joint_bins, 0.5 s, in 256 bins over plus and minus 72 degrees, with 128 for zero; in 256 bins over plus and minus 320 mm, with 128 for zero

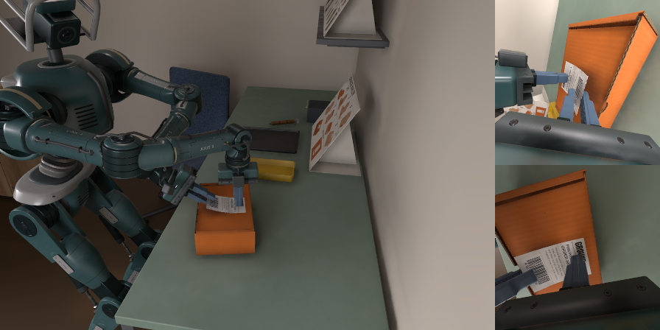R joints 86 11 -94 61 89 -84 -56, 565 -54 871, 0 0 -100, 96 27 0, 0. L joints 82 -9 -108 90 33 -101 29, 482 -75 881, 79 22 -57, -55 -15 -82, 12. Torso joints 360. Base. Camera 777 -924 1506, -18 85 -50, 98 21 0

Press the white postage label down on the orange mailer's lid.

128 128 128 128 128 128 128 0 130 128 131 138 133 119 133 28 128 128 128 128
